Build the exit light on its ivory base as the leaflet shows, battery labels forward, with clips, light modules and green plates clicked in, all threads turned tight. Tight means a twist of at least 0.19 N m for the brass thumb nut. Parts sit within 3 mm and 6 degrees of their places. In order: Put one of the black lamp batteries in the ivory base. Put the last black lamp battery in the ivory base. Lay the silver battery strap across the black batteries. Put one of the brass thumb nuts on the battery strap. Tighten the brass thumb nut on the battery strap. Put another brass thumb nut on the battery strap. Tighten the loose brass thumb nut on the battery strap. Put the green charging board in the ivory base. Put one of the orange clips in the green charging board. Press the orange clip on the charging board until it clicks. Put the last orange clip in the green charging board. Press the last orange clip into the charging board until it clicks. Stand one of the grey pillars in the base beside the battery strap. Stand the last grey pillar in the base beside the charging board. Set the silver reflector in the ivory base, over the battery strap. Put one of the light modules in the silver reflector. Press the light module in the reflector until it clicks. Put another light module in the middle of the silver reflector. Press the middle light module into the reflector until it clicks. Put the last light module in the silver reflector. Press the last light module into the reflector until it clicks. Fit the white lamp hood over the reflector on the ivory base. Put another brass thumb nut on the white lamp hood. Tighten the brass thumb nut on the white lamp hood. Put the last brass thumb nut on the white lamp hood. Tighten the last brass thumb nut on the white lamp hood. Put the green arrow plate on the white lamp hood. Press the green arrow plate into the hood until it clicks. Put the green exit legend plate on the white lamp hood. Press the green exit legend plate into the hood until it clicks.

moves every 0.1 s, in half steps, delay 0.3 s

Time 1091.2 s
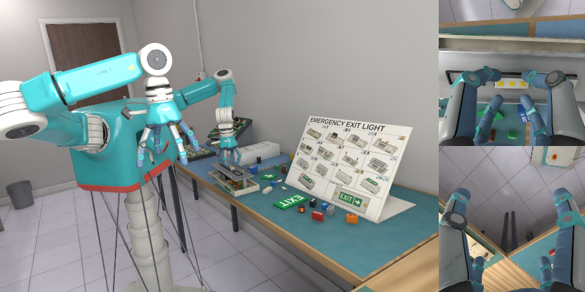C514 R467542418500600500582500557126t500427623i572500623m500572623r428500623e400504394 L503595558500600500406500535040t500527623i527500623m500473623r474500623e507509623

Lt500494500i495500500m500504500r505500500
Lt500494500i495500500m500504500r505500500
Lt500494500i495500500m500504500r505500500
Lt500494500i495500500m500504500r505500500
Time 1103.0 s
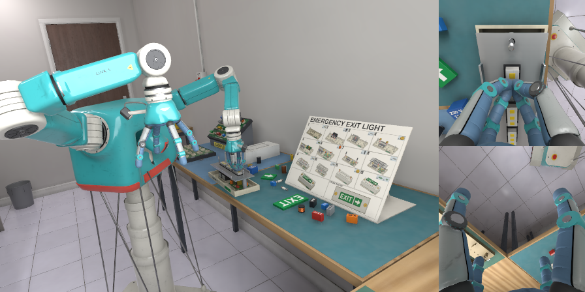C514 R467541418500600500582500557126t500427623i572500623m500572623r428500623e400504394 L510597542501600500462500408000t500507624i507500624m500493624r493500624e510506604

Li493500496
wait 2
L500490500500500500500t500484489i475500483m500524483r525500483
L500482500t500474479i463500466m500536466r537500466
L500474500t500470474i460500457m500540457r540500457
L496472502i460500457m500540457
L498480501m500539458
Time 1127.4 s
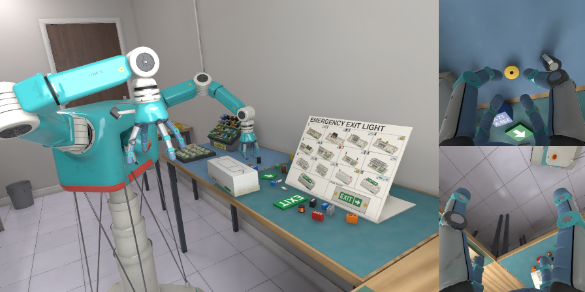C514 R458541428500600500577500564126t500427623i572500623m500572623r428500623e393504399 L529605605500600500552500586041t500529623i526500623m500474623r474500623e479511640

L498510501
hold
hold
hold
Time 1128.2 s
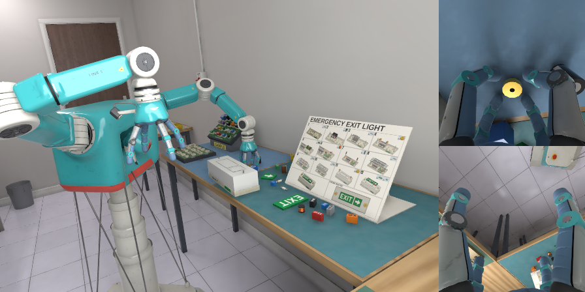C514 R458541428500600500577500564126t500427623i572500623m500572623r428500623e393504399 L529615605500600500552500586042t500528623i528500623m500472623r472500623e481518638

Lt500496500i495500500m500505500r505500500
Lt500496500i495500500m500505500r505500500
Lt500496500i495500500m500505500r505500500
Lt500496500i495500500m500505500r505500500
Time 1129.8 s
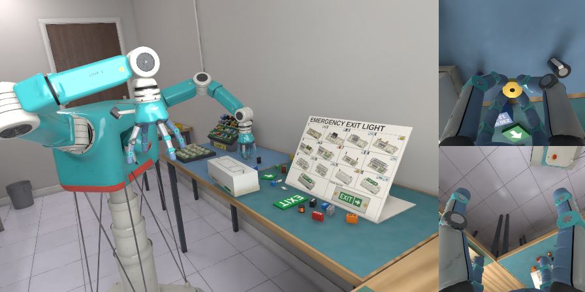C514 R458542428500600500577500564126t500427623i572500623m500572623r428500623e393504399 L525601604500600500539500592019t500517622i516500623m500485623r484500623e477508641

L397476455500458500500
L408492458498466501500
L437510471499476503500e504480476
L465522484501486502500e507468452
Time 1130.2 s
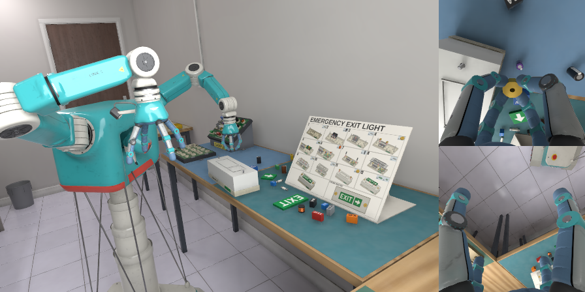C514 R458541428500600500577500564126t500427623i572500623m500572623r428500623e393505399 L505588594501600500505500600019t500517622i516500623m500485623r484500623e470495644

L488514495500494500500e503470456
L496502500
hold
hold
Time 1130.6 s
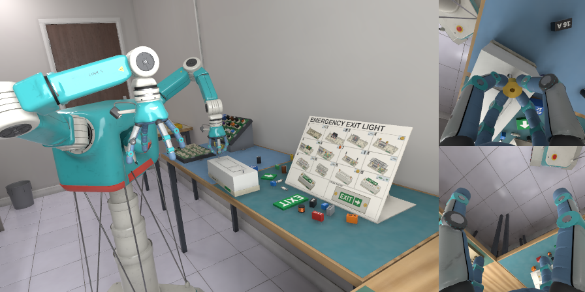C514 R458541428500600500577500564126t500427623i572500623m500572623r428500623e393504399 L491590588500600500487500599019t500517622i516500623m500485623r484500623e470489638

L500498500
L502502499
L502506499501500502500
L500508500
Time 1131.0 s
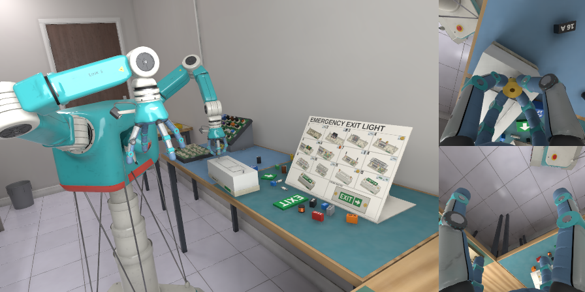C514 R458541428500600500577500564126t500427623i572500623m500572623r428500623e393504399 L491590588500600500486500599019t500517622i516500623m500485623r484500623e470487636

L500508500
L498510501
L498496501
Li482501490r519501489
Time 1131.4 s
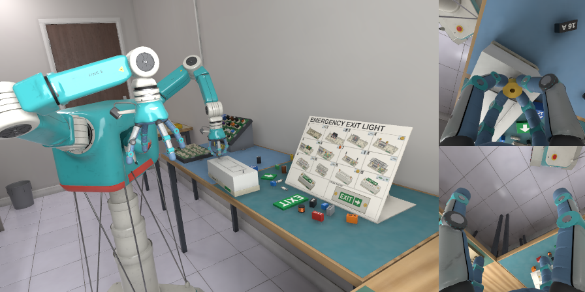C514 R458541428500600500577500564126t500427623i572500623m500572623r428500623e393504399 L491591587499600500486500599019t500517622i516500622m500485623r484500623e471488636

hold
hold
hold
hold
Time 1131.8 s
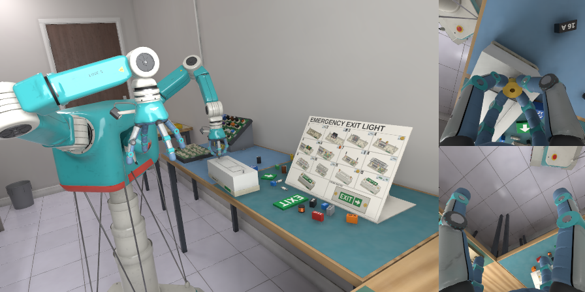C514 R458542428500600500577500564126t500427623i572500623m500572623r428500623e393504399 L491591587499600500486500599019t500517622i516500622m500485623r484500623e470488636

hold
L498496501
hold
L498496501497500499500
L497498499i482501490r519501490
L498502501e501494488
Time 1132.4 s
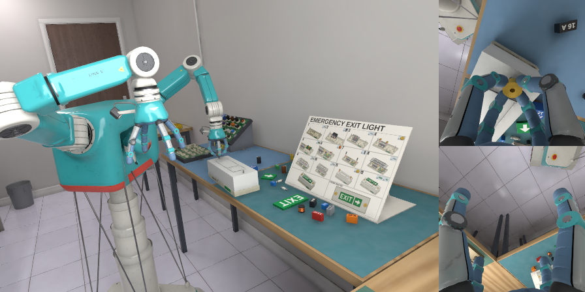C514 R458541428500600500577500564126t500427623i572500623m500572623r428500623e393504399 L491591587499600500486500599019t500517622i516500622m500485623r484500623e470488636

L500506500e503494483
L500510500e505498484
L500498500
Li482501491r519501490
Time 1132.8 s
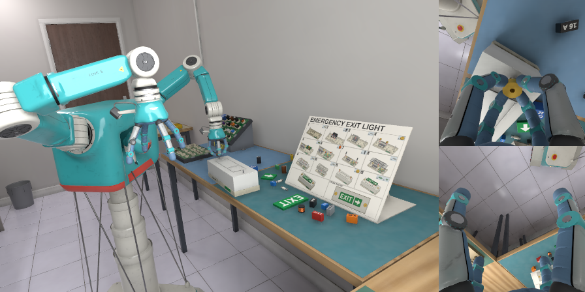C514 R458541428500600500577500564126t500427623i572500623m500572623r428500623e393504399 L491591587500600499486501599019t500517622i516500622m500485623r484500623e470487635

hold
L498498501i482501491r519501490
Li482501491r519501490
Li482501490r519501490
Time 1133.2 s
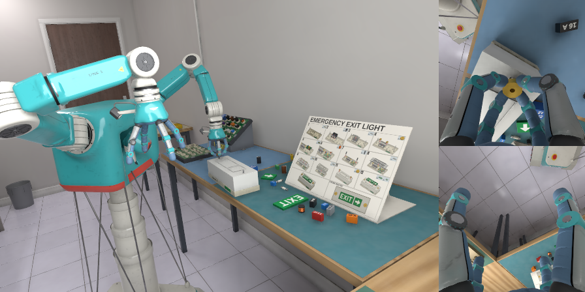C514 R458542428500600500577500564126t500427623i572500623m500572623r428500623e393504399 L491591587499600499486501599019t500517622i516500622m500485623r484500623e470486634

Li482501490r519501490
Li482501491r519501490
L503498501i482501491r519501490
Li482501491r519501490
L499500503i481501490r519501490
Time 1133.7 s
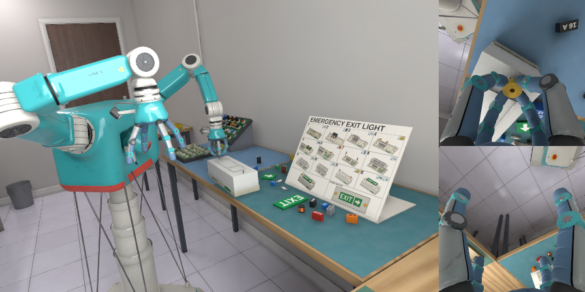C514 R458541428500600500577500564126t500427623i572500623m500572623r428500623e393504399 L491591587499600499486501599019t500517622i516500622m500485623r484500623e470486634

Li481501490r519501490
L496500502i482501491r519501490
L496502500i482502491r519502490
Li482502491r519502490
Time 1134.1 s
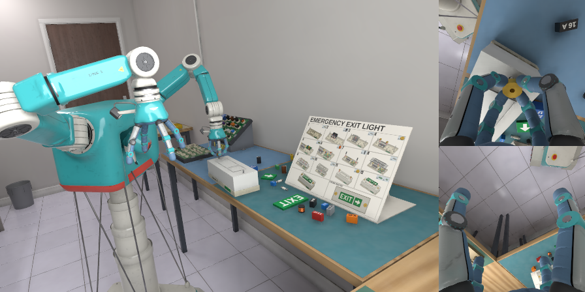C514 R458541428500600500577500564126t500427623i572500623m500572623r428500623e393504399 L491591587499600499486501599019t500517622i516500622m500485623r484500623e470486634

L496500500i482502491r519502490
L496500497i482502491r519502490
L499500498i482502491r519502490
L502502499i482502490r519502489
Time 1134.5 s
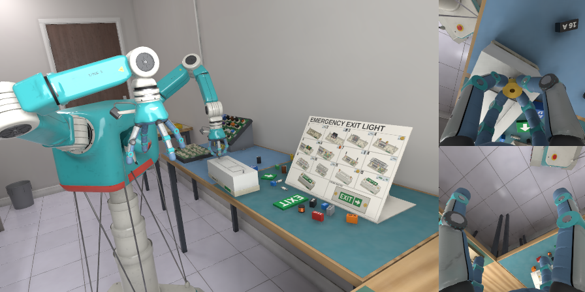C514 R458541428500600500577500564126t500427623i572500623m500572623r428500623e393504399 L491591587500600499486501599019t500517622i516500622m500485623r484500623e470486634

L500502500i482502491r519502490
L498500501i482502490r519502490
Li482502490r519502490
Li482502491r519502490
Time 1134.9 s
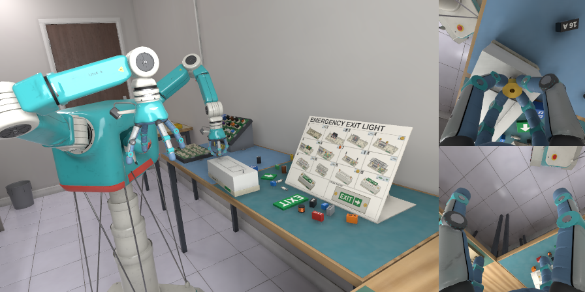C514 R458541428500600500577500564126t500427623i572500623m500572623r428500623e393504399 L491592587499600499486501599019t500517622i516500622m500485623r484500622e470486634

Li482502491r519502490
Li482502491r519502490
L500498500i482502491r519502490
Li482502491r519502490
L498498501i482502490r519502490
Li481502490r519502490
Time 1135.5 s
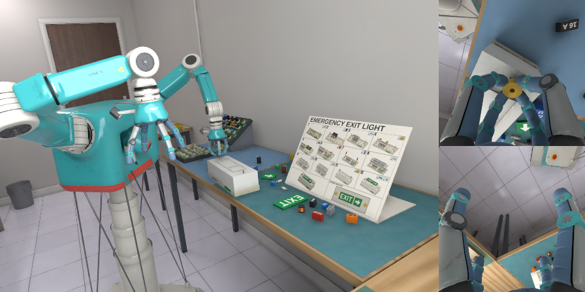C514 R458541428500600500577500564126t500427623i572500623m500572623r428500623e393504399 L491591587499600499486501599019t500517622i516500623m500485623r484500623e470486634

L496498502498500496500i481502490r519502490
L496500502i482502490r519502489
L498504501i482502490r519502489
L499510503i482502491r519502490
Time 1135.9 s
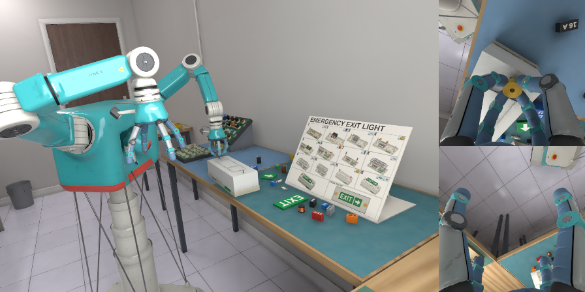C514 R458541428500600500577500564126t500427623i572500623m500572623r428500623e393504399 L491591587500600499486501599019t500517622i516500623m500485623r484500623e470486634

L499512503i482502491r519502490e506502490
L500498500i482502491r519502490
L498496501i482502491r519502490
Li482502491r519502490
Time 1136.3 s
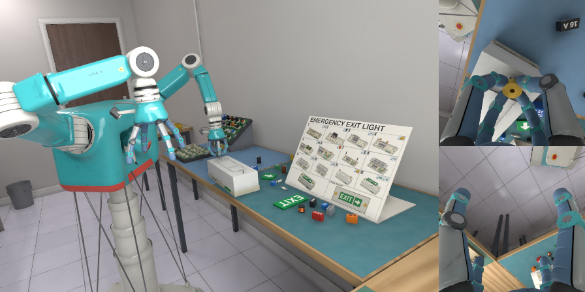C514 R458541428500600500577500564126t500427623i572500623m500572623r428500623e393504399 L491592587501600498486502599018t500517622i516500622m500485623r484500622e470486634

L498500501i482502491r519502490
Li482502490r519502489
Li482502491r519502490
Li482502491r519502490
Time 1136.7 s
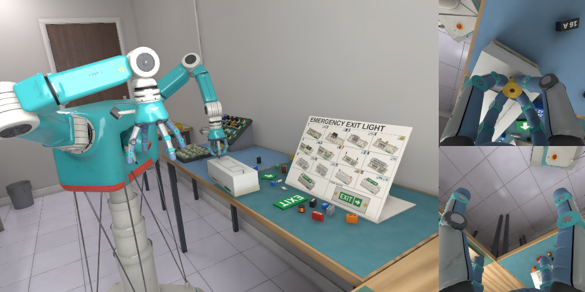C514 R458542428500600500577500564126t500427623i572500623m500572623r428500623e393504399 L491591587501600498486502599019t500517622i516500623m500485623r484500623e470485634

Li482502491r519502490
Li482502491r519502490
L498502501i482502491r519502490
Li482502491r519502490
Li482502491r519502490
L498504501i482502491r519502490
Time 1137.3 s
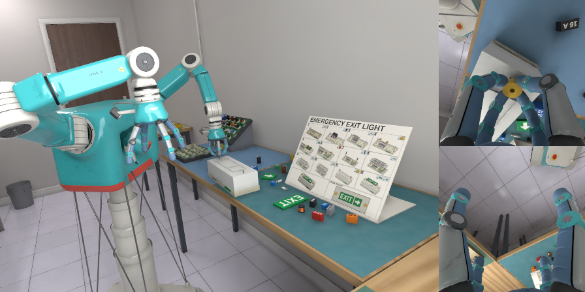C514 R458541428500600500577500564126t500427623i572500623m500572623r428500623e393504399 L491591587501600498486502599019t500517622i516500623m500485623r484500623e470485634

L498502501i482502491r519502490
L501500502i482502491r519502490
L500500500i482502491r519502490
L497498499i482502491r519502490
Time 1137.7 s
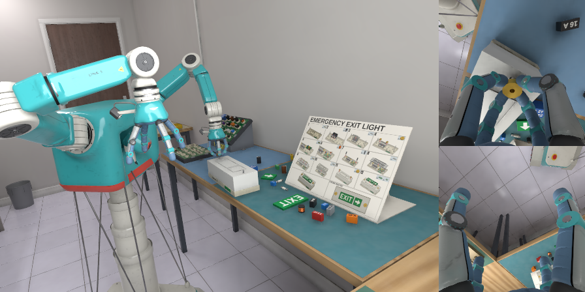C514 R458541428500600500577500564126t500427623i572500623m500572623r428500623e393504399 L491592587501600498486502599019t500517622i516500622m500485623r484500623e470485634

L496496500i482502491r519502490
L497498499i482502490r519502489
L498496501i481502490r519502489
L499496503i482502490r519502490
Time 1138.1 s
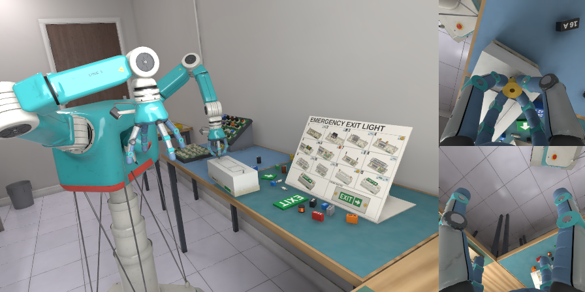C514 R458542428500600500577500564126t500427623i572500623m500572623r428500623e393504399 L491591587501600498486502599019t500517622i516500623m500485623r484500623e470485634

L499500503i482502490r519502490
L499502503i482502490r519502490
L498504501i482503490r519502489
L500504500i482503490r519503489
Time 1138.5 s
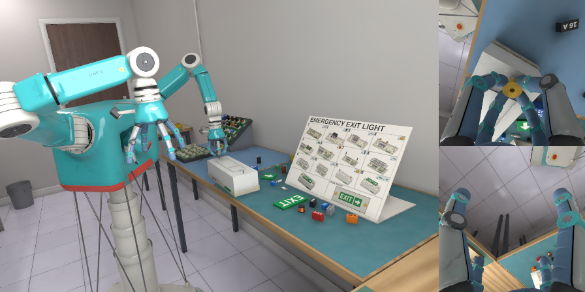C514 R458541428500600500577500564126t500427623i572500623m500572623r428500623e393504399 L491591587501600498486502599019t500517622i516500623m500485623r484500623e470485634

L500504500i482503490r519503489
L499502498i482503491r519503490
L499502498i482503490r518503490
L499504498i482503490r518503490
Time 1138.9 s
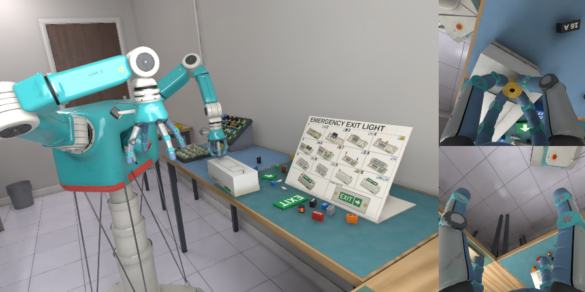C514 R458541428500600500577500564126t500427623i572500623m500572623r428500623e393504399 L491593588501600498486502599019t500517622i516500623m500485623r484500622e470486633

L500506500i482503490r518503490
L500506500i482503491r518503490
L500506500i482503491r518503490
Li482503491m501518490r518503490
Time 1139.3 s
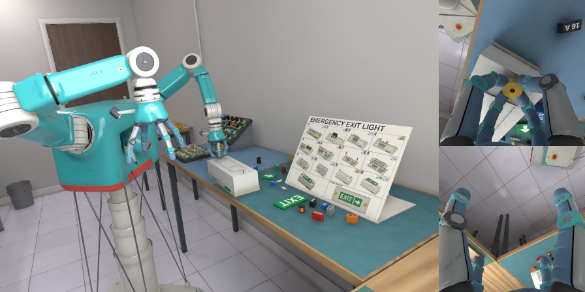C514 R458541428500600500577500564126t500427623i572500623m500572623r428500623e393504399 L491594588501600499486502599018t500517622i516500622m500485622r484500622e471486633

L498504501i482503491m501518490r518503490
Li482503491m501518490r518503490
L499504503i482503491m501518490r518503490
L500498500i482503491m501518490r518503490
Li482503491m501518490r518503490
Li482503490m501518490r518503490
Li481503490m501518490r518503490
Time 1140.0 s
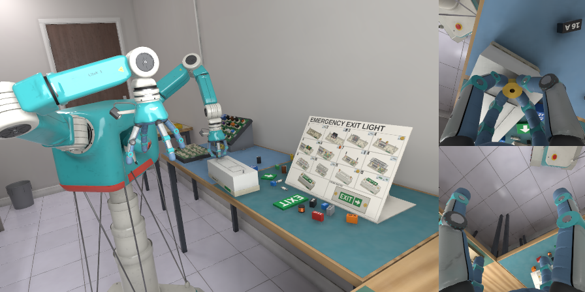C514 R458542428500600500577500564126t500427623i572500623m500572623r428500623e393504399 L491593588501600498486502599019t500517622i516500622m500485622r484500622e470486633

Li482503490m501518490r518503490
Li482503490m501518490r518503490
Li482503490m501517490r518503490
L500502500i482503490m501517490r518503490e502496490
L500504500i482503490m501517490r518503490e502496486
L500506500i482503491m501517491r518503491e503498487
Li482503491m501517491r518503491
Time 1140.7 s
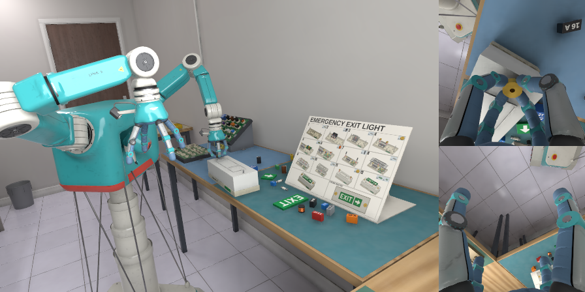C514 R458541428500600500577500564126t500427623i572500623m500572623r428500623e393504399 L491593588501600498486502599019t500517622i516500622m500485622r484500622e470486633

Li482503491m501517491r518503491
Li482503491m501517491r518503491
Li482503491m501517491r518503491
Li482503491m501517491r518503491
Li482503491m501517491r518503491
L500506500i482503491m501517491r518503491
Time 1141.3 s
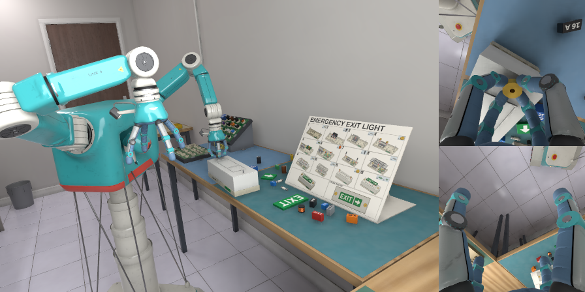C514 R458541428500600500577500564126t500427623i572500623m500572623r428500623e393504399 L491594588501600499486502599018t500517622i516500622m500485622r484500622e470485631

Li482503491m501517491r518503491
Li482503491m501517491r518503491
Li482503491m501517491r518503491
Li482503491m501517491r518503491
Li482503491m501517491r518503491
Li482503491m501517491r518503490
Li482504491m501517491r518503490
Li482504491m501516491r518504490
Li482504491m501516492r518504491
Li482504491m501516492r518504491
Li482504491m501516492r518504491
Li482504491m501516492r518504491
Li482504491m501516492r518504491
Li482504491m501516492r518504491
Lt500487493i482504491m501516491r518504491
Li482504491m501516491r518504491
Li482504491m501516492r518504491
Li482504491m501516492r518504491
Li482504491m501516492r518504491
Li482504491m501516492r518504491
Li482504491m501516492r518504491
Li482504491m501516492r518504491
Li482504491m501516492r518504491
Li482504491m501516492r518504491
Li482504491m501516492r518504491
L500506500500502500500i482504491m501516492r518504491
L499504498500536500500i482504491m501516492r518504491e506520522
L499500498498584501500i482504491m501516492r518504491e509556563
L499498498498612501500i482504491m501516492r518504491e508574576
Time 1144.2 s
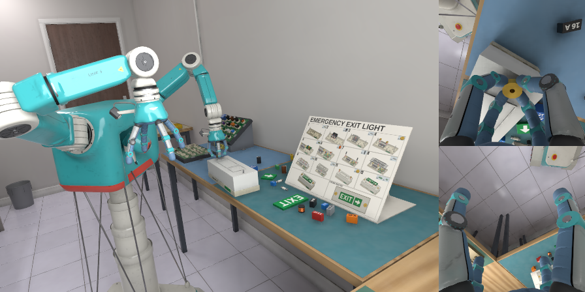C514 R458541428500600500577500564126t500427623i572500623m500572623r428500623e393504399 L491594588501600499486502599018t500517622i516500622m500485622r484500622e470485631

L500498500500618500500i482504491m501516492r518504491
L500498500500620500500t500486493i481504491m501516492r518504491
L500500500500620500500i481504490m501517491r518504490
L500500500498618501500i481504490m502517491r517504491
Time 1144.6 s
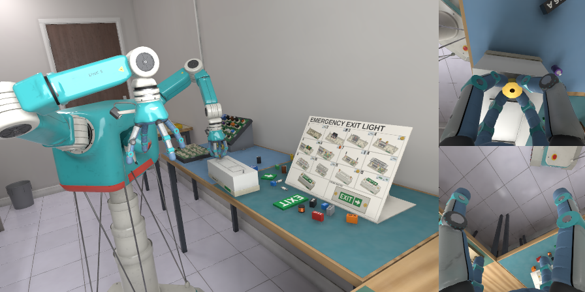C514 R458541428500600500577500564126t500427623i572500623m500572623r428500623e393504399 L491593588500600498536502593019t500517622i516500622m500485622r484500622e471494641

L500498500498618501500i481504490m502517491r517504491
L500500500500620500500i481504490m502517491r518504491e504508503
L500500500500620500500i481504490m502517491r518504491
L500500500498618501500i481504490m502517491r518504491
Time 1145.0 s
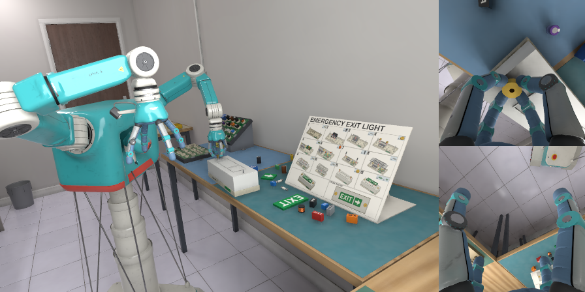C514 R458541428500600500577500564126t500427623i572500623m500572623r428500623e393504399 L491593588498600499598502520019t500516622i516500623m500484623r484500623e472499645

L500500500498618501500i481504490m502517491r518504490e503510501
L500500500498620501500i481504490m502517491r518504490
L500500500500618500500i481504490m502517491r518504490e503506501
L500500500500618500500i481504490m502517491r518504490
